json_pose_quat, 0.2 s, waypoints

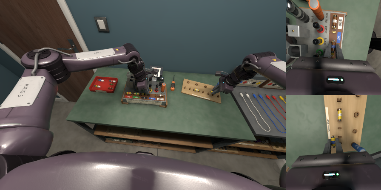R 604 -446 88, 17 11 -98, 96 -24 14, 13. L 535 18 115, 1 -33 -94, -100 -1 -1, 13. Base. Camera 130 5 611, 60 7 -80, 11 -99 0
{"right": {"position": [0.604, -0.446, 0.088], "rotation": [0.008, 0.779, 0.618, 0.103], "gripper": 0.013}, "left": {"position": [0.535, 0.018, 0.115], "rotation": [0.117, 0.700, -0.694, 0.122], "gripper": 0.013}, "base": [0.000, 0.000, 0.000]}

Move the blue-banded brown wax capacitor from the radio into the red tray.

{"right": {"position": [0.588, -0.395, 0.092], "rotation": [-0.006, 0.769, 0.631, 0.105], "gripper": 0.000}, "left": {"position": [0.535, 0.069, 0.115], "rotation": [0.111, 0.700, -0.696, 0.114], "gripper": 0.000}}
